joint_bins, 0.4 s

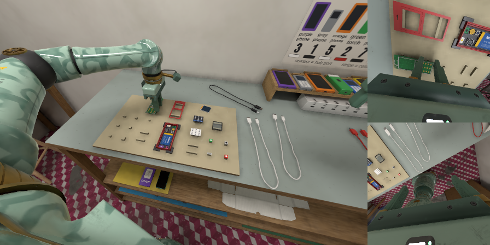R joints 143 38 -105 96 -98 121 -165, 471 -190 297, 0 0 -100, 0 -100 0, 110. L joints 103 59 -96 96 123 -103 -5, 524 348 52, 0 0 -100, -96 -27 0, 26. Torso joints 253. Base. Head 28 47. Camera 173 38 437, 60 32 -73, 47 -88 0

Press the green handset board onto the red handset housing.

128 128 128 128 128 128 128 255 119 130 133 102 124 132 100 61 128 128 128 128 128 128
